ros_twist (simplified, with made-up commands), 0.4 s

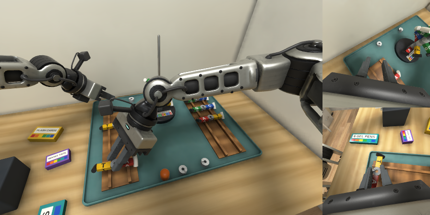R 328 57 86, -25 59 -77, 92 38 0, 23. L 590 88 101, 46 -45 -77, -70 -71 0, 34. Base. Head -12 42. Camera 122 -18 430, 73 -16 -66, -21 -98 0

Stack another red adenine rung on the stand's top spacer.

right_twist: {linear: {x: 0.019, y: -0.005, z: 0.078}, angular: {x: 0.00, y: 0.00, z: -0.69}}
right_gripper: {position: 0.000}
left_twist: {linear: {x: 0.000, y: 0.000, z: 0.000}, angular: {x: 0.00, y: 0.00, z: 0.00}}
left_gripper: {position: 0.034}
cmd_vel: {linear: {x: 0.000, y: 0.000}, angular: {z: 0.000}}
head: {pan: 0.00, tilt: 0.00}
